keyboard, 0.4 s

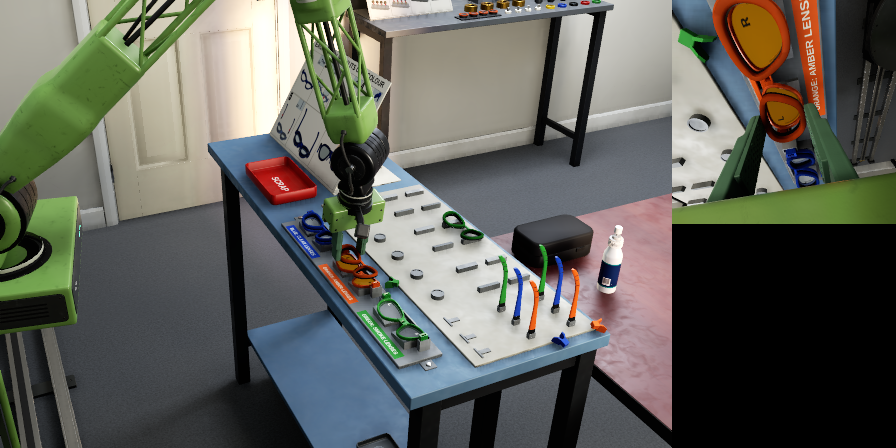R 30 810 1333, -8 98 18, -91 1 -42, 43. Base. Camera 1705, 0 49 87, 100 -1 0

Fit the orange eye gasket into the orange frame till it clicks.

> a1 f2 x10
